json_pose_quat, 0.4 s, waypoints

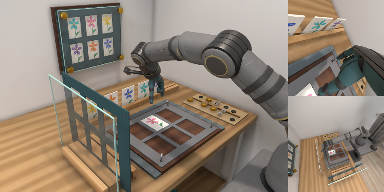R 572 -36 81, -17 4 -99, 26 -96 -8, 54, tips 13 -6 104, 13 85 105, 5 36 62. Base. Camera 7 580 511, 64 -62 -45, -68 -73 2
{"arm": {"position": [0.572, -0.036, 0.081], "rotation": [0.029, -0.987, -0.136, 0.080], "gripper": 0.054, "thumb": [0.013, -0.006, 0.104], "index": [0.013, 0.085, 0.105], "middle": [0.005, 0.036, 0.062]}, "base": [0.000, 0.000, 0.000]}

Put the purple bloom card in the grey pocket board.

{"arm": {"position": [0.614, -0.109, 0.108], "rotation": [-0.077, -0.917, -0.388, 0.054], "middle": [0.005, 0.036, 0.061]}}
